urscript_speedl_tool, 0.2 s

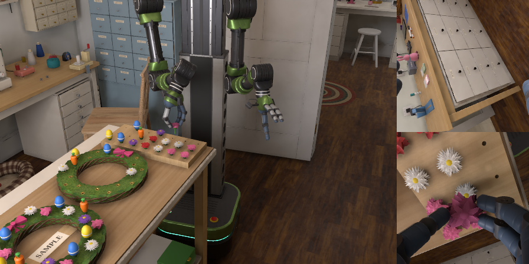R -105 780 1545, 1 100 1, 72 -1 69, 28, tips 0 -22 145, 12 23 147, -12 22 147. L 294 748 1435, 21 56 -80, -14 83 55, 126, tips 0 75 145, 12 -74 147, -12 -74 147. Base. Camera 1795, 0 47 88, 100 0 0

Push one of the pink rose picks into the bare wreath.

speedl(in_tool([0.119, -0.209, -0.004, -0.02, 0.00, -0.08]), a=5) # right
rq_move(228) # right
set_thumb([0.000, 0.000, 0.000]) # right
set_index([0.000, 0.000, 0.000]) # right
set_middle([0.000, 0.000, 0.000]) # right
speedl(in_tool([0.000, 0.000, 0.000, 0.00, 0.00, 0.00]), a=5) # left
rq_move(0) # left
set_thumb([0.000, 0.000, 0.000]) # left
set_index([0.000, 0.000, 0.000]) # left
set_middle([0.000, 0.000, 0.000]) # left
set_base([0.000, 0.000, 0.00])
